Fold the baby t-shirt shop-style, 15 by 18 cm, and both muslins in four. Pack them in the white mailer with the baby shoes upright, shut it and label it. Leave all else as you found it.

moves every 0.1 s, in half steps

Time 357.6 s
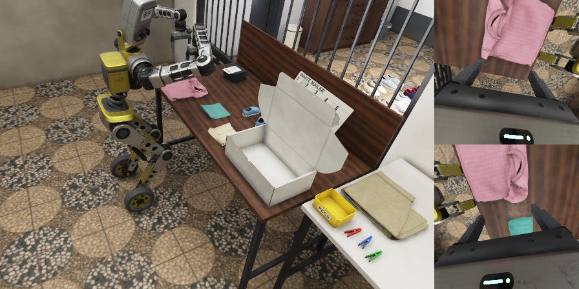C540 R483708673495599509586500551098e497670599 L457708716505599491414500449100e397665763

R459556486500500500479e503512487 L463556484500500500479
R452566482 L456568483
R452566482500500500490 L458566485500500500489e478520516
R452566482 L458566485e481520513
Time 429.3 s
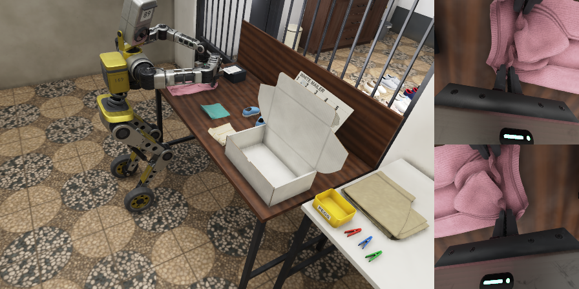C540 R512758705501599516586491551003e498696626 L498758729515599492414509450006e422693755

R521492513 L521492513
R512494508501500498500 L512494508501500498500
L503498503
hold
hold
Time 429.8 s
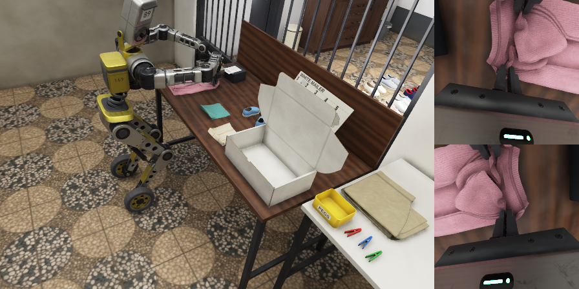C540 R514757707502599517585490551003e497696627 L500757730516598493414510450006e423693754

hold
R491488492 L490488496
R482476487 L479476490
R476470485 L475468486
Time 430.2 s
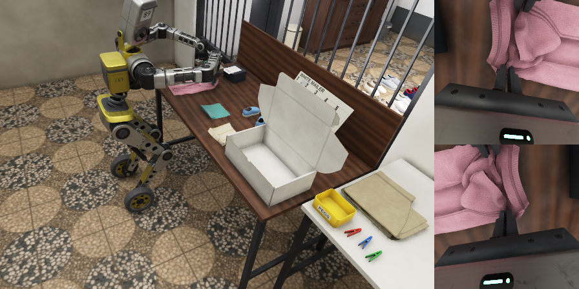C540 R511754705502598517585490551003e498694625 L497754728516598493414510450006e421691755

R473472485e506478478 L475472483
R472480484500500500500e506480478 L472480484
R469488481e505484473 L468488482
R467492480500500500500 L465492483501500498500
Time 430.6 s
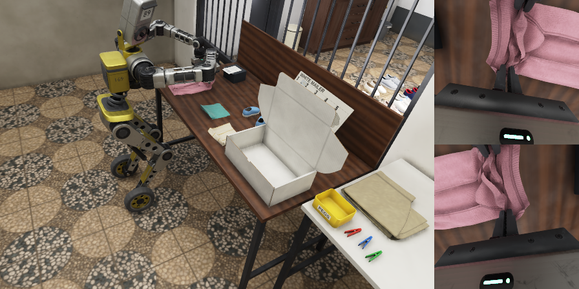C540 R505750701502598518585489551003e500690620 L491750725516598493414511450006e417688758

R465490480501500498500 L465490480
R465490480 L465490480
R469492481 L469492481500500500500
R481496489 L481496489
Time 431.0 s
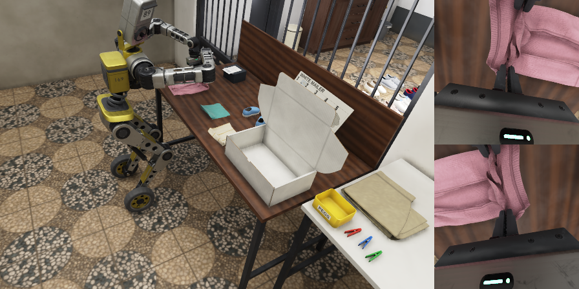C540 R498748697503598518585488551003e500689615 L484748720517598494414512450006e413686761

hold
hold
hold
hold
R500498500 L500498500e503490497
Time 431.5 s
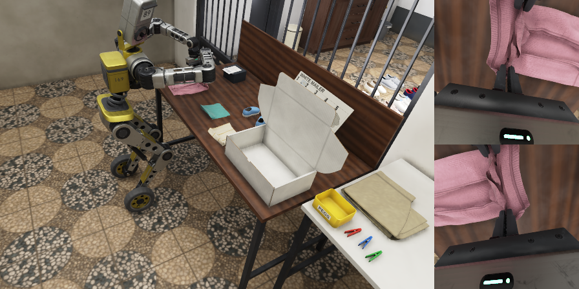C540 R498748697503598518585488551003e501689615 L484748720517598494414512450006e413686761

R500486500e500482500 L500486500e500478497
R500468500e500466500 L500468500e500468500
R500454500e500456500 L500456500e500458500
R500450500e500452500 L500450500e500452500
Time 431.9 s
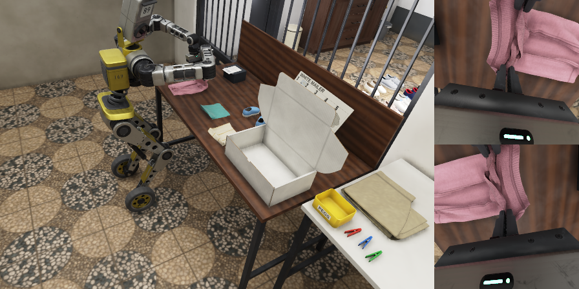C540 R497741697503598518585488551003e500682615 L484741720517598494414512450006e413679761

R501450498e500452500 L500450500e500454500
R500456500e500456500 L500456500e500456500
R500468500e500462500 L500470500e500462500
R500486500 L500486500e500476500
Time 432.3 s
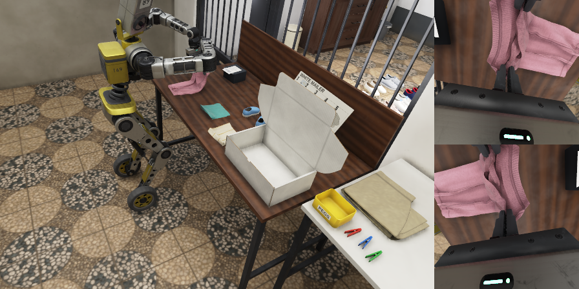C540 R498732697503598518585488551003e500673615 L484732720517598494414512450006e413670761

Le500492500
hold
hold
hold
hold
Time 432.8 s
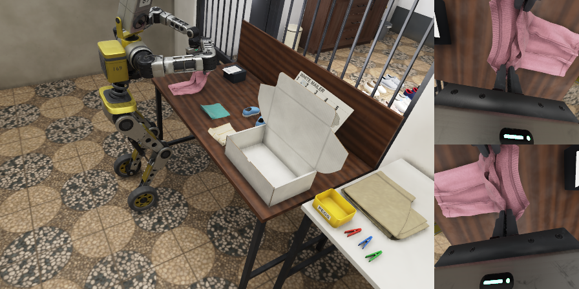C540 R498732697503598518585488551003e500672615 L484732720517598494414512450006e413669761

R482498490500500497500 L482496490501500498500
R466494478502500494500 L465494480503500497500
R458492475502500494500 L457492476502498494500
R460496476503500497500 L459494477502498494500
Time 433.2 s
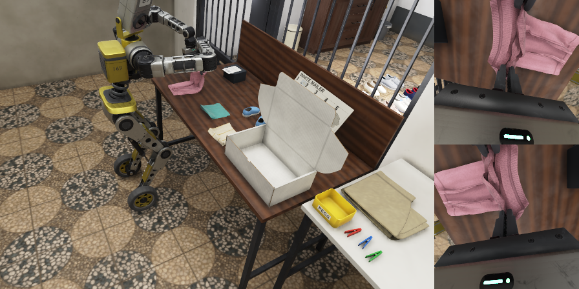C540 R492730693506598520585485551003e501670611 L478731717520598495415515450006e410668763

R461502477503500497500 L460502479504500495500
R466506478502500494500 L465506480504500495500
R466508481504500493500 L467508480502500494500
R468510482504500493500 L468510482502500494495
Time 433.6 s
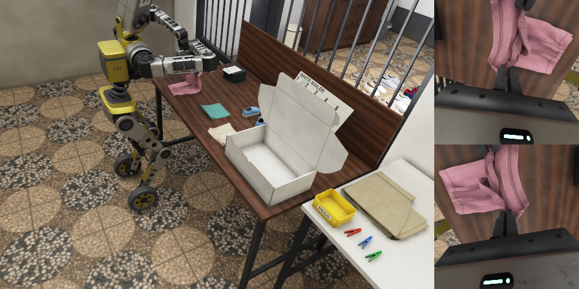C540 R484732688510597522584480550003e501670608 L470731712524597498416520450006e406667764

R469510481502500494500 L468510482504500495500
R467510480504500495500 L469512481505500494500
R467518480505500494500 L469520481505500491500
R468528482505500491500 L466528481505500491500
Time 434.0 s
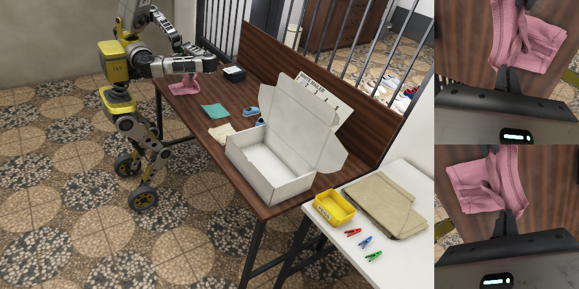C540 R478734684514596525583475549003e501671607 L464734709528596501417525451004e405668765

R468532482504500490500e499508510 L466532481505500491500e506508500
R467534480504500490500e501508511 L468532482505500491500
R467532480505500491500 L469530481505500491500
R468532482505500491500 L469532481505500491500
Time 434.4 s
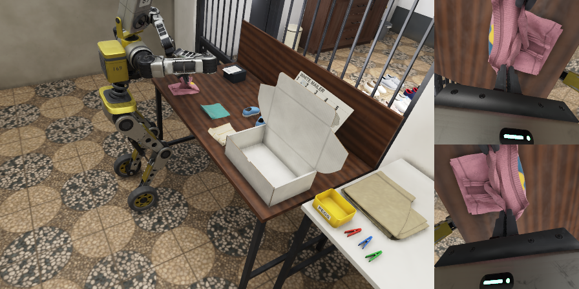C540 R470741680521594528581467548003e501674609 L456741705535594504419533452004e407671765

R473534485505500491500 L472534484504500493500
R479536487504500493500 L476536488504500493500
R481538489504500495500 L481538489505500494500
R484536491504500495500 L485536490504500495500
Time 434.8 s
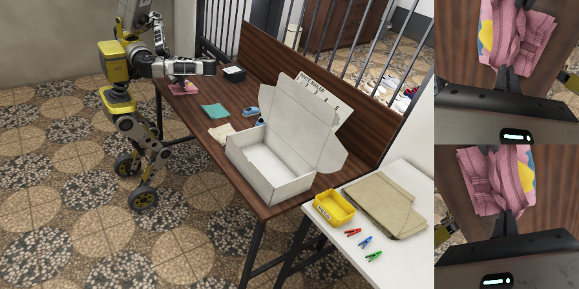C540 R464749677527591532579461547003e501680612 L450749701541591508421539453004e410678763

R490522494 L490522494
L496506499501500498500
hold
L500500500
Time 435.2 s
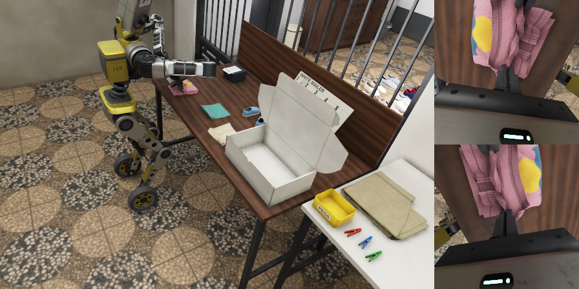C540 R463752676528590533579459547003e501682613 L449752700542590509422541453004e411681763

hold
hold
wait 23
R498510499 L498510499
R497518497500500500511 L496518499499500502510
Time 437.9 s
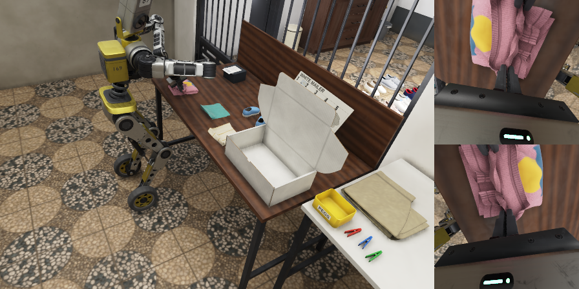C540 R463754676527591532579459547004e501683613 L448754700542590509421541453004e412682762

R494512498496500507500 L494512498495500509500
R491502495491500516514 L491502498491500516516
R491496495489500519500 L491496495489500519500
R490494494489500519500 L490496494489500519500
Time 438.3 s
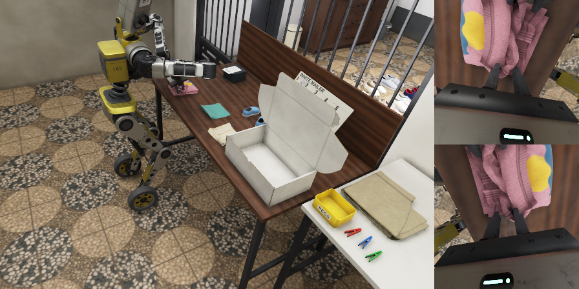C540 R461754675517595526583472549028e501683612 L447754699531595502417528451029e410681763

R485498493489500519500 L485498490489500519500e496486505
R481502489489500519504 L482500487490500518504
R478502489490500518500 L481502486490500518500
R478502489491500516500 L478502486490500518500
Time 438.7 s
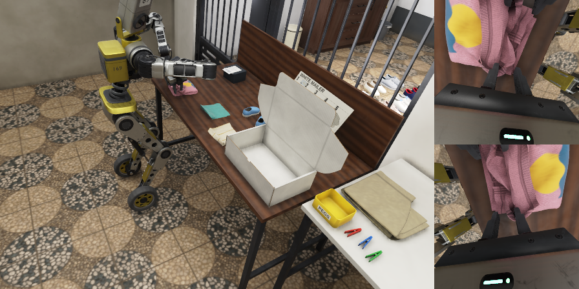C540 R457754672504598519585487551032e501682610 L443754696517598494415512449033e409679764

R478504486491500513500 L478502486491500513500
R478502486492500512500e499496504 L479502487494500510500
R478502489494500510500e500498503 L478502489494500510500
R481498489495500509509 L479498490495500509509
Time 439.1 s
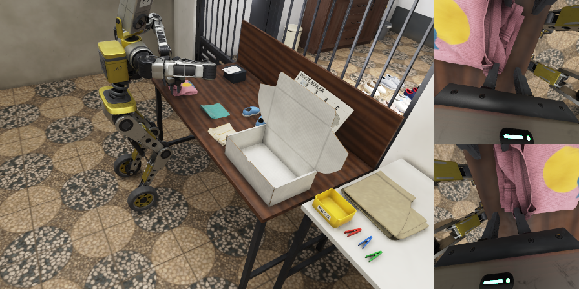C540 R452755670495599513586498551033e501683610 L438754693509599489414502449033e409680764

R492478491 L488480495498500506500
R502458494499500502508 L497458503499500502508
R507446498 L501446508
R508446499500500500510 L504446511500500500510
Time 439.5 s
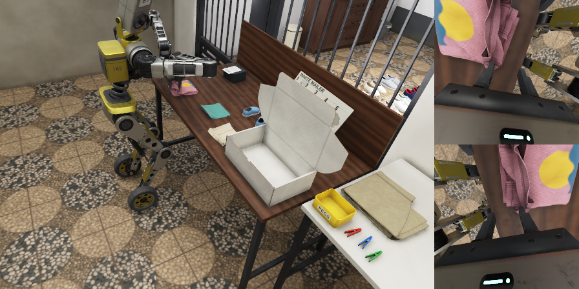C540 R452745669494599512586499551060e502678608 L437745694508599488414501449060e406675765

R521446503 L513444516e479460509
R533444505499500502510 L520444525500500500510e475460505
R539442507 L526444531
R539444507500500500510 L526444531499500502510
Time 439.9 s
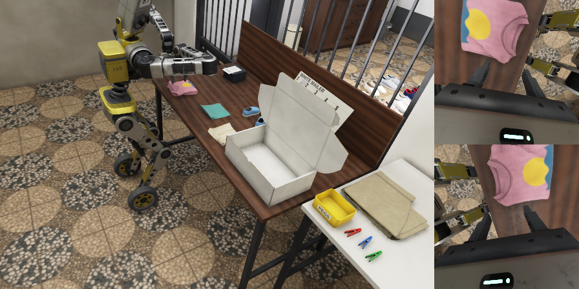C540 R458734669493599512586500551070e502672603 L441734699508599488414501449070e401667767

R540444506e497468476 L523444531
R539444507500500500510e496468480 L523444531500500500510
R539444507 L526444531
R534448506 L525448529
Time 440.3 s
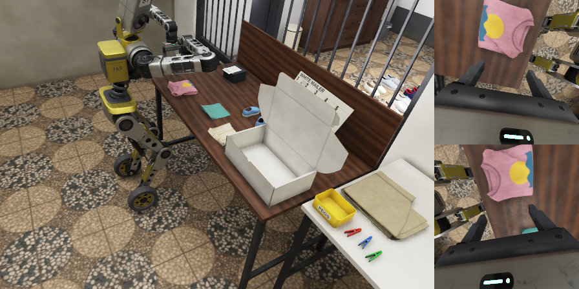C540 R468720671493599512586500551090e501665599 L447720707507599487414500449090e396663768

R521468503 L514468517
R507490501 L503490505
hold
hold
R493530505500500500492 L499530492500500500492
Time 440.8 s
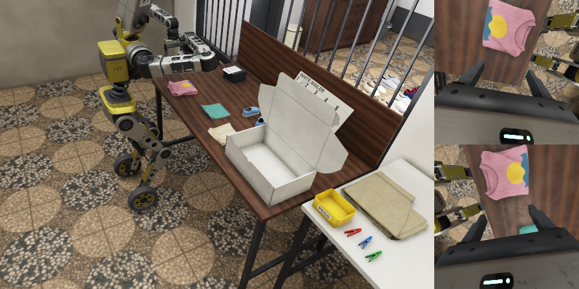C540 R470718671493599512586500551090e500664598 L448718708507599488414500449090e395661768

R487558509500500500484 L500560484500500500484
R484570510 L500570482
R482568511500500500492 L501568480500500500492e526520494
R482568511 L500568479e528520492
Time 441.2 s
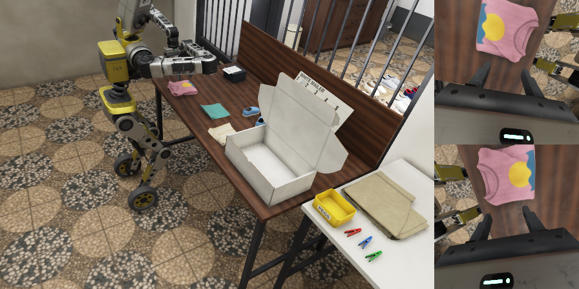C540 R467730673493599512586500551066e501671602 L448730705507599488414500449066e400667767

R484568510501500498492 L500568482501500498492e528528492
R484568510 L500568482e528538492
R484566510 L500564482500500500500e525538493
R490550505e500524518 L499550489e518524494
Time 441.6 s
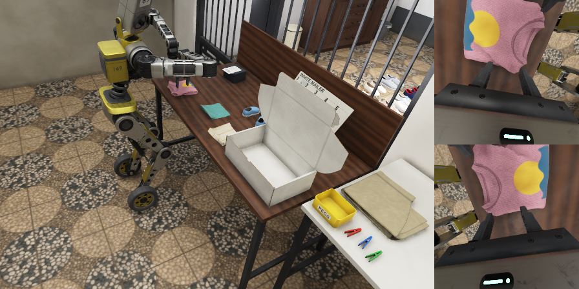C540 R463747676494599512586499551058e502678608 L448746700507599488414500449058e406674765

R496534502e499514507 L500536497e507520498
R500528500e499512504 L500528500e503518500
R500530500 L500528500e504516498
R502528501 L502528501
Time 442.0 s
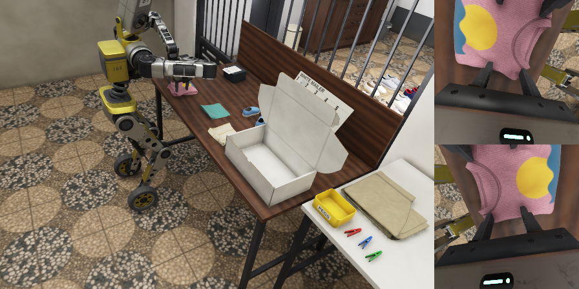C540 R462753676494599512586499551058e502682609 L448753700507599488414500449058e408678765

R500526500 L500528500
R500520500 L500520500
R501512498 L500512500
R500508500 L499508502
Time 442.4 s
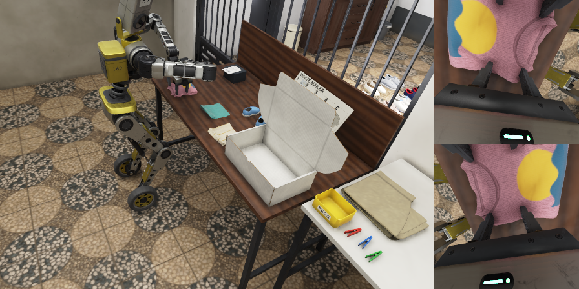C540 R462758676494599512586499551058e501684610 L448758700507599488414500449058e408680764

R500508500 L499508502
R500510500 L500510500
R501510498499500502500 L500512500
R501510498
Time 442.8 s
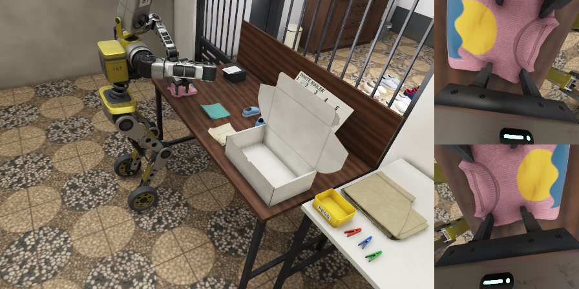C540 R462759676494599513586499551058e501685610 L448759700508599488414501449058e408681764

R501508498499500502495 L499510502500500500494
hold
hold
hold
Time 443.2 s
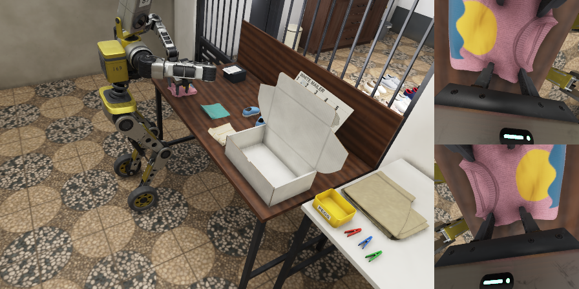C540 R462759676494599513586498551053e501685610 L448759700508599488414501449052e408681764

R498508499499500502494 L499510502500500503495
hold
R497508497497500503494 L499510502502500501494
hold
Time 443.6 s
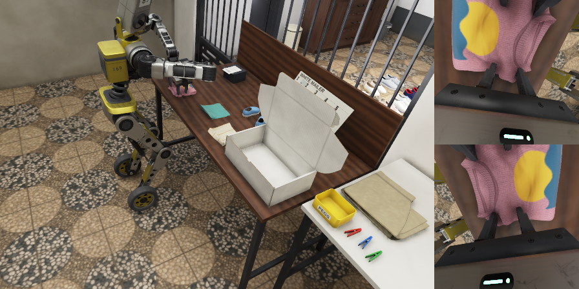C540 R462759676494599513586498551042e501685610 L448759700508599488414500449043e408681764

R498508499497500503495 L499510502500500500494
hold
R497508497499500502493 L499510502502500501493
hold
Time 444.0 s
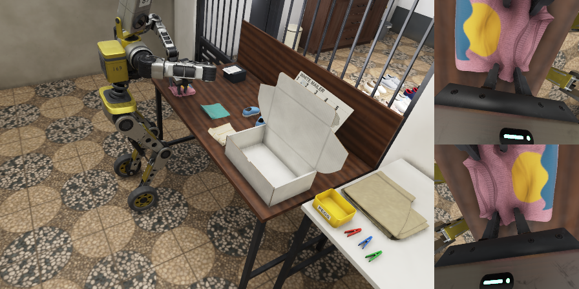C540 R462759676494599513586498551031e501685610 L448759699508599488414501449032e408681764

R500510497499500502494 L499510502499498502494
hold
R497508497497500503494 L499510502502500501493
hold
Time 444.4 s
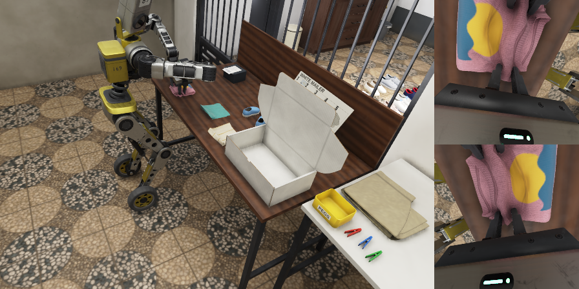C540 R462759676494599513586499551022e501685610 L448759699508599488414501449022e408681764

R498510499499500502494 L499510502502500501494
hold
R500510497499500502493 L499510502499500502492
hold
